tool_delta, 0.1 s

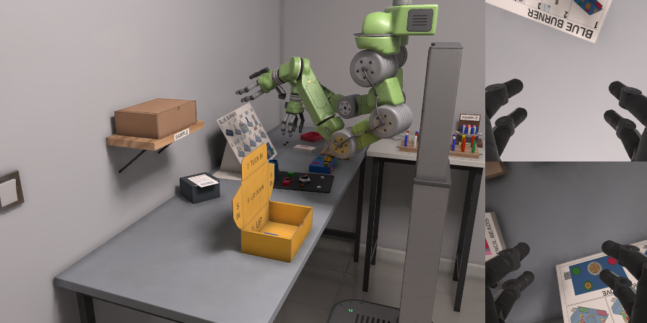R 229 526 2044, -9 100 1, -58 -5 -81, 77, tips 19 -47 147, 18 47 147, -18 47 147, -18 -46 147. L 17 264 1708, -69 35 64, -49 42 -76, 92, tips 18 54 147, 18 -54 146, -18 -54 147, -18 53 147. Base. Camera 1525, -1 31 95, 100 2 0

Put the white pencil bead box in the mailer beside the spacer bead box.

R500490502501500500498t500501500i500500500m500500500r500500500 L500501499500500500499t500501500i500500500m500500500r500500500
